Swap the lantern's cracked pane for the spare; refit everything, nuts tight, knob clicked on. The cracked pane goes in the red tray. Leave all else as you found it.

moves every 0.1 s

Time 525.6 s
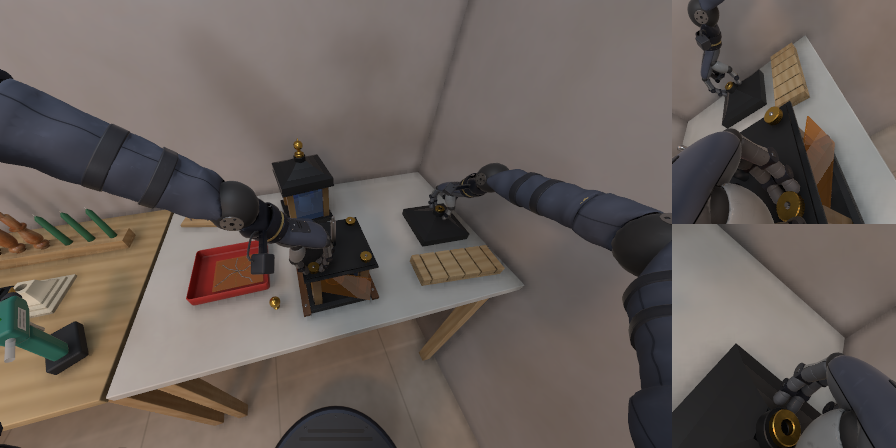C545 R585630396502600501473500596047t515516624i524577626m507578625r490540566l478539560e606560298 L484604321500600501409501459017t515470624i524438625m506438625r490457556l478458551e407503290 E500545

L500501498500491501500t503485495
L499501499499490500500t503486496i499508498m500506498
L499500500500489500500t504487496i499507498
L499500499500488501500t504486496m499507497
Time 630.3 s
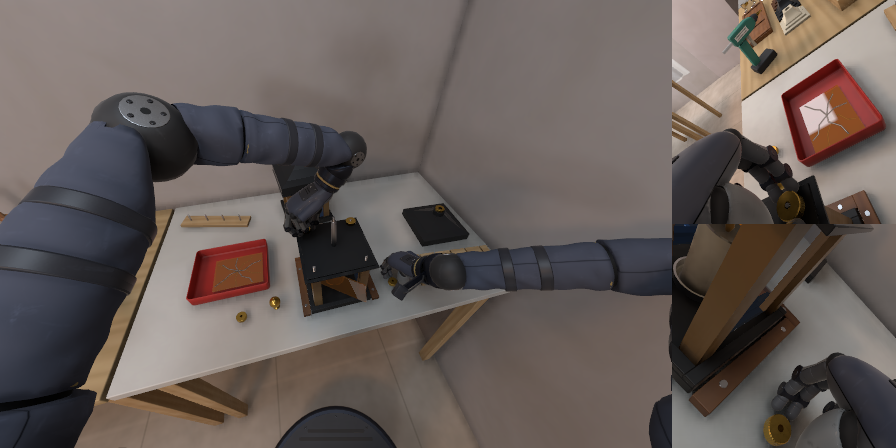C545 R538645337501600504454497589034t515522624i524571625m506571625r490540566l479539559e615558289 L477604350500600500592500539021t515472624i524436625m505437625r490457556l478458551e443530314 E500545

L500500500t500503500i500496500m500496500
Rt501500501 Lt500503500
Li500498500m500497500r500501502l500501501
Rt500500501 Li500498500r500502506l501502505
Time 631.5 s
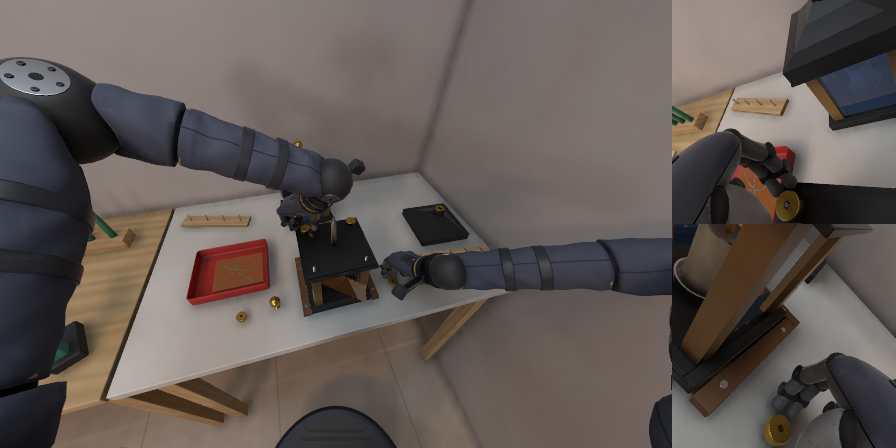C545 R538645337501600504454497589034t515522624i524571625m506571625r490540566l479539559e615558289 L477604350500600500569500428030t515476624i524431625m506431625r490460566l479461559e425522309 E500545

L500500500500552500500
L499500500500552500500e454501484
L499501501500553500500
L499501500500553500500e458506481
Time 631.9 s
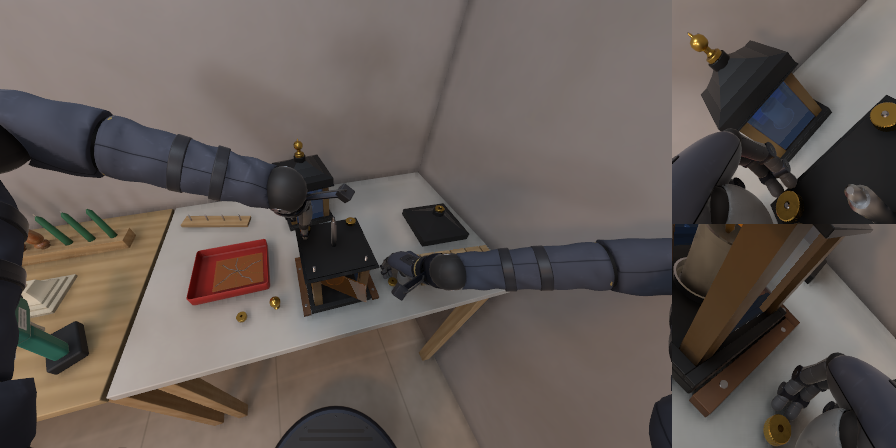C545 R538645337501600504454497589033t515522624i524571625m506571625r490540566l479539559e615558289 L478604350500600500499500400030t515476624i524431625m506431625r490460566l479461559e406522303 E500545

L499501501500547500500
L499500501500539499500
L499500501499534499500
L500501502499532499500
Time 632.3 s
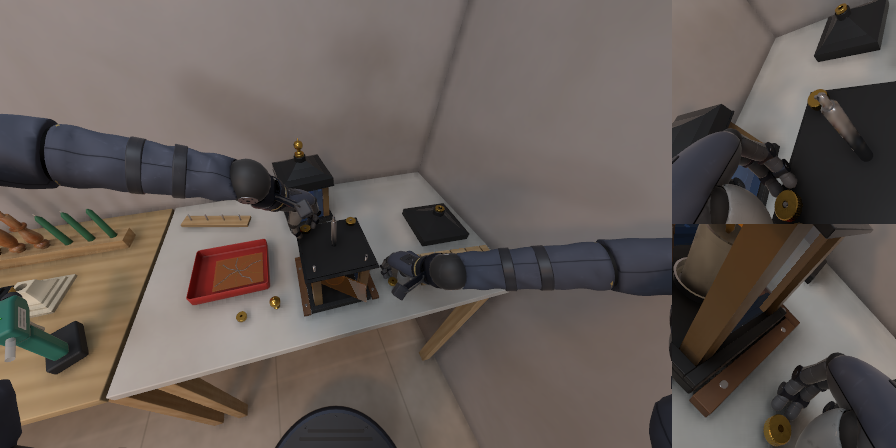C545 R538644337501600504454497589034t515522624i524571625m506571625r490540566l479539559e615558289 L477604349500600500441500419030t515476624i524431625m506431625r490460566l479461559e396524298 E500545

L500500503500531499500
L500500502500530500500
L499500501500530500500
Rt501499500 L500501500500534500500
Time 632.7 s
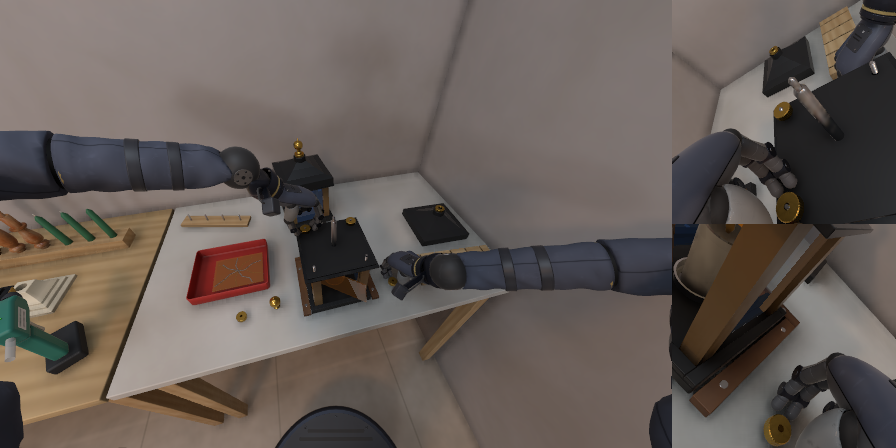C545 R538644337501600504454497589033t515522624i524571625m506571625r490540566l479539559e615558289 L477603350500600500412500453030t515476624i524431625m506431625r490460566l479461559e392533298 E500545

L499501500500538500500
L500500501500541500500
L501500501500546500500e521523518
L501501500501551500500
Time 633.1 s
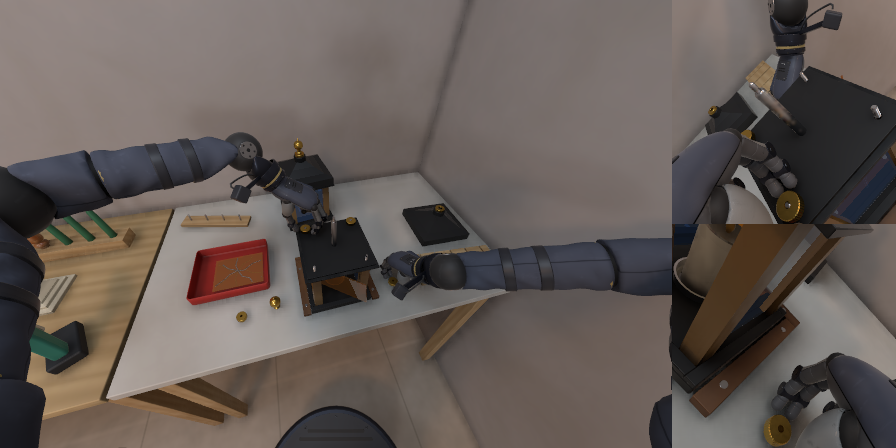C545 R538645337501600504454497589034t515522624i524571625m506571625r490540566l479539559e616558289 L477604350500600500401500511030t515476624i524431625m506431625r490460566l479461559e396546304 E500545

L501500500501553500500e539512523
L500501500500553501500
L500500501500553501500e551502521
L501501501500553501500
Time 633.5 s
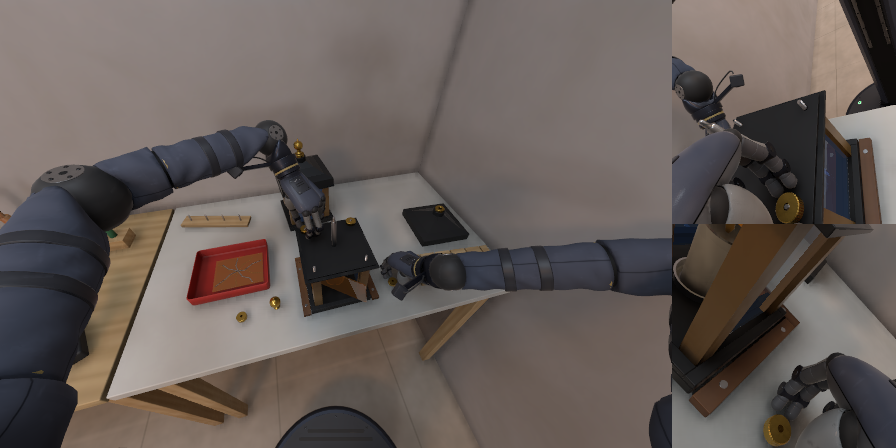C545 R538645337501600504454497589034t515522624i524571625m506571625r490540566l479539559e615558289 L477604350501600500436501577030t515476624i524431625m506431625r490460566l479461559e413550313 E500545

L501500501501553501500
L500501500501554502500t500495500i500504500m500504500e547495509
L499500501501554502500
L499499501501547502500t500495500i500504500e531486502
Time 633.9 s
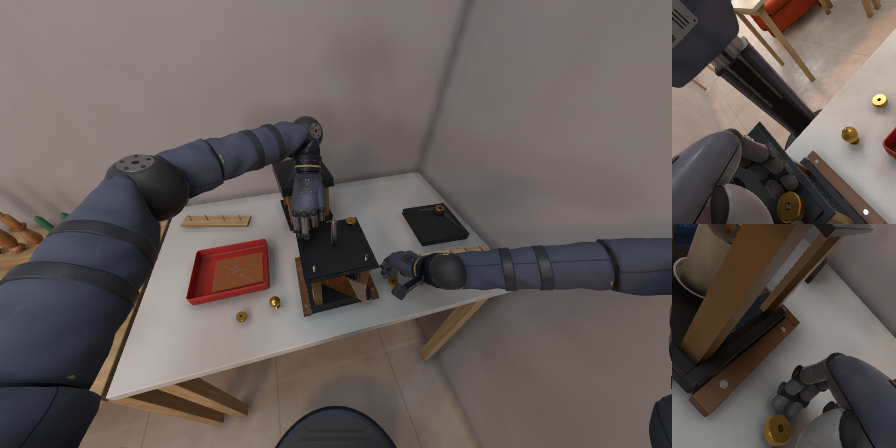C545 R538644337501600504454497589034t515522624i524571625m506571625r490540566l479539559e615558289 L477604350502600500510500600025t515473624i524433625m506433625r490460566l479461559e432549317 E500545

L500500500501527502500t500498499i500499500m500499500
Rt501500501 Lt501484495i499506498m500506498r500500498l500500499
Lt503467486i498514495m499514494r500500497l500500497
Lt506453474i497522491m499521489
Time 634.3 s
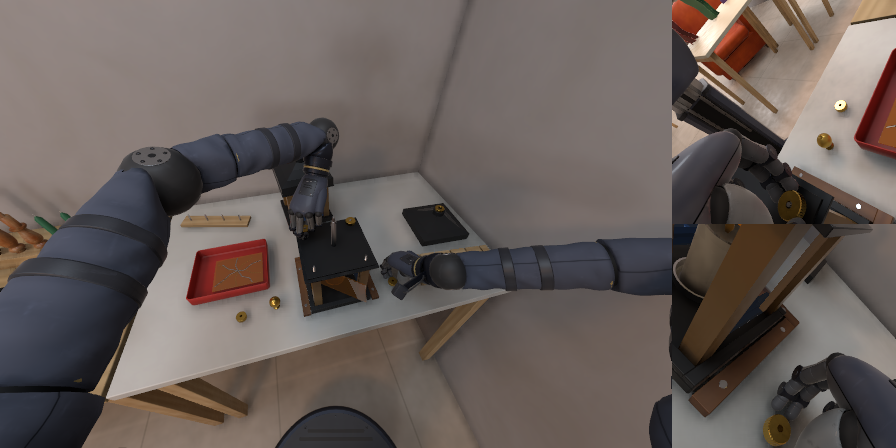C545 R538644337501600504454497589034t515522625i524571625m506571625r490540566l479539559e615558289 L478604350501600500533500595018t515470624i523436624m506438623r490460565l479461558e436547317 E500545

L499499500500494501500t508453472i497523490m499519490r500500497l501500497
L498499500501475501500t508454473i497524490m499518491r500500497e487500499
Rt500500499 L497499500501456500500t508457476i497522491m498517492l501499498
L497499500500447500500t507462481i496518493m497514494r500500497l500500498e461502495
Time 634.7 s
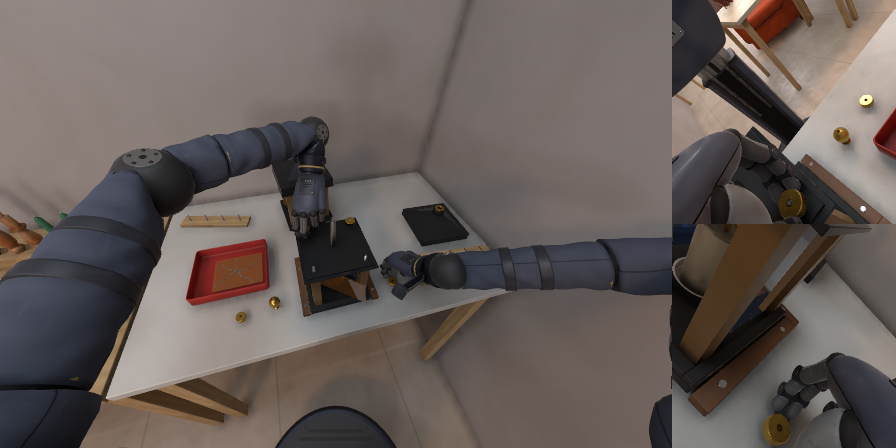C545 R537644337501600504454497589033t516523625i524571625m506571625r490540566l479539559e615558289 L477604350501600501500499600015t512468623i526438624m508439623r490460561l479460555e431548317 E500545

L498500500500446500500t509469487i496513496m497511496l500500498
L499500499500446500500t509476491i497510497m498508497r500499497l500500498e451496488
L499500499500446500500t508484495i499506498m500503499r500499497l500499498
Rt500501501 L499500499500446500500t506489497i499504499m501500500
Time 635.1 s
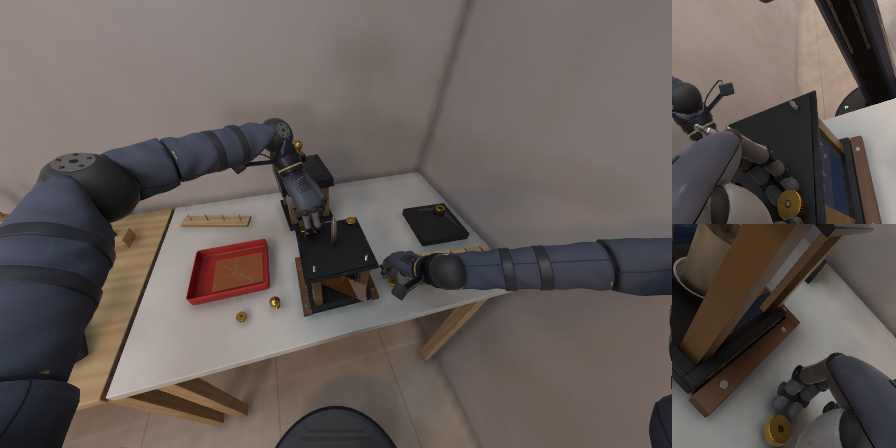C545 R538644337501600504454497589034t515522624i524571625m506571625r490540566l479539559e615558289 L477604350500600500430500571017t514470624i523436625m505439623r490459558l479460552e412547312 E500545

L499500498500446500500t505491498i500503499m501499501r499499498l500499499e452490477
L499500498500446499500t505490498i499505499l500499499
L500500498500447499500t505483495i499508498m500504499r499498500e467476476
L501500498500452499500t506475491i498513496m499509496r500498500
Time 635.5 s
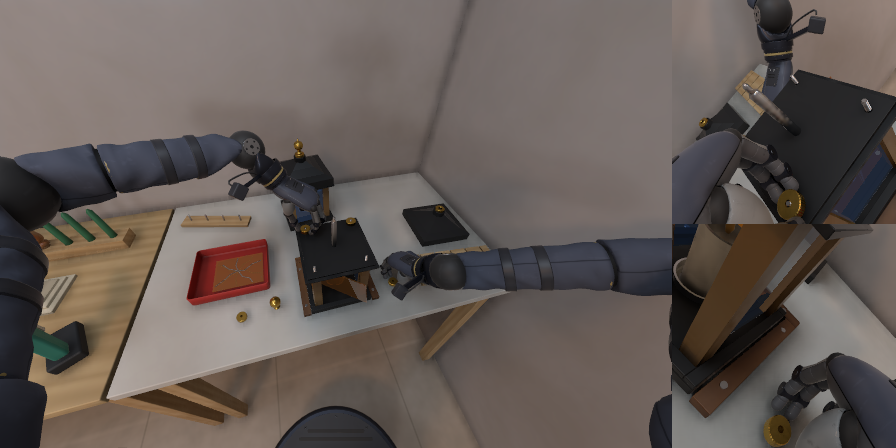C545 R538645337501600504454497589034t514522625i524571625m506571625r490540566l479539559e616558289 L477604350500600500400500502019t515470624i524436625m506437624r490458556l478459551e395541303 E500545

L501500498500457499500e492462484
Rt501500500 L501500498500463499500t506475491i498513496m500509497
L502500498500471500500r500500499
L503500498500477500500t506477492m500507498
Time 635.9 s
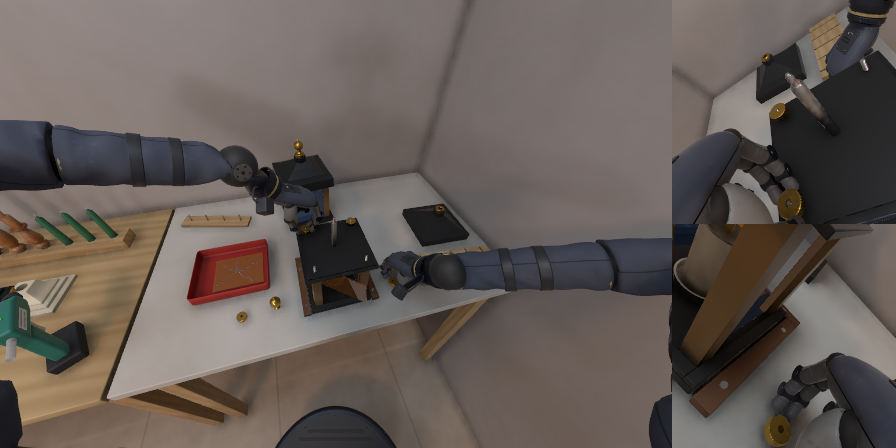C545 R538645337501600504454497589034t515522625i524571625m506571625r490540566l479539559e616559289 L477604350500600500413500451017t515469624i524436625m506439624r490457556l478458551e395526298 E500545

L503501498500479500500t506478493i498512497m500506498e530454494
L502500499500479500500t505481494i498509497m500504498
L502500498500479500500t505486496i499506498m500502499e536460493
Rt502501499 L502501498500479500500t505490498i499505499m501500500e520480497
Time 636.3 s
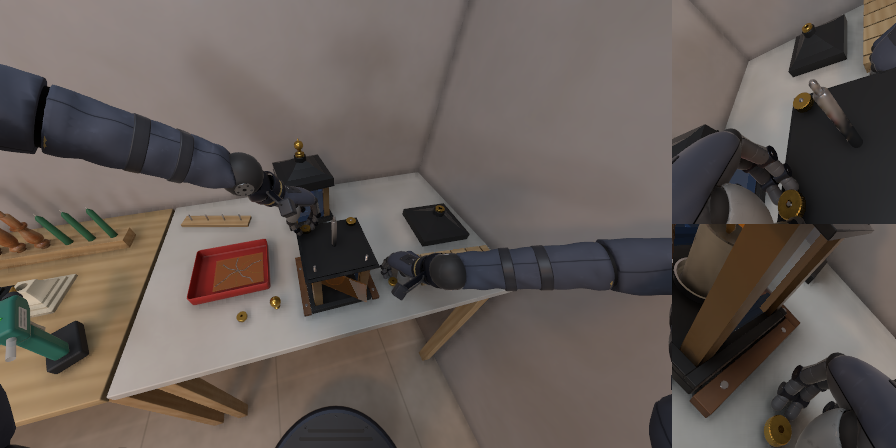C545 R538644337501600504454497589033t515523625i524571625m506571625r490540566l479539559e615558289 L477604350500600500432500427018t515470624i523436625m506438624r490457556l478458551e408508295 E500545

L501501499500479500500t505491498i499504499e503500502
L501501500500479500500t505488497i499506498m500503499e492512505
Rt501500500 L501500500500479499500t503489497e490517507
L502501500500473499500m500503499e492522511
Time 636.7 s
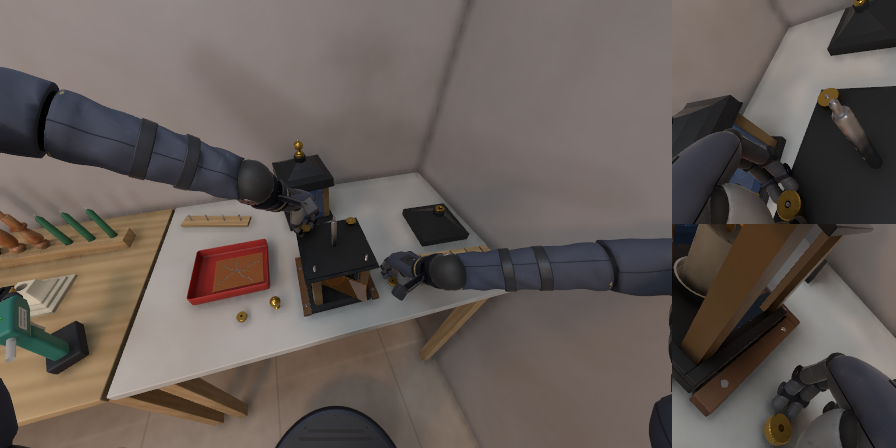C545 R538645337501600504454497589033t515522624i524571625m506571625r490540566l479539559e616559289 L477604350500600500457500410018t516470624i523436625m506437624r490457556l478458551e407511297 E500545

Rt501500501 L502501500500461500500t503485496i499507498m500504499e501527517
L501500500500451500500t503483495i499508498m500505498
L501500500500447500500t503482494
L502500501501447500500t503483495
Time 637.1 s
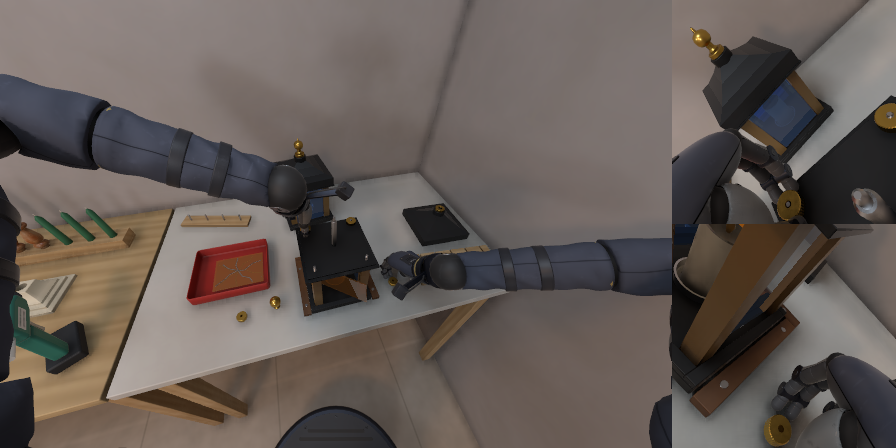C545 R538644337501600504454497589033t515522624i524571625m506571625r490540566l479539559e616558289 L477604350501600499521499402018t516470624i524436625m506438624r490457556l478458551e413518304 E500545

L501500501501447500500t503484495e546502515
L501500501500447500500t503485496e539515517
L501500501500446500500t503486496i499507498m500504499
L500501501500446500500
